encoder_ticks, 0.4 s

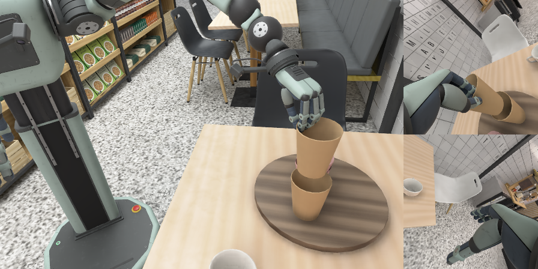R joints 133 -3 60 81 61 -10 -5, 561 28 1108, 0 0 -100, 100 0 0, 81, tips 13 -10 103, 18 89 104, 3 90 105, -11 90 102. L joints 131 47 -4 73 -11 -10 -44, 614 507 995, 24 0 -97, -97 -1 -24, 0, tips 13 -29 105, 18 -43 105, 3 -40 105, -11 -41 103. Torso joints 758. Camera 946 146 1313, -75 33 -57, 46 88 -10
3558,2018,2729,2975,2737,1935,1993,81,13,-10,103,18,89,104,3,90,105,-11,90,102,3542,2580,2000,2879,1924,1938,1552,0,13,-29,105,18,-43,105,3,-40,105,-11,-41,103,758

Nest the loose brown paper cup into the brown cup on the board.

3558,2017,2728,2974,2737,1935,1993,81,13,-10,103,18,89,104,3,90,105,-11,90,102,3452,2584,2034,2854,1890,1985,1547,0,13,-33,104,17,-40,105,3,-40,104,-11,-41,102,758
